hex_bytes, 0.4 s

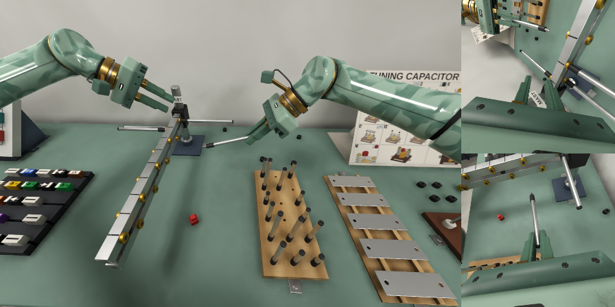R 52 280 362, -67 75 0, -1 -1 100, 9. L -179 219 440, 76 62 18, -63 77 3, 28. Base. Head 17 43. Camera 430, 0 68 73, 100 0 0

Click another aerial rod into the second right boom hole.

8C5996ADB7C2AB4861FF68686CC8806807CE558BE5800800800800800
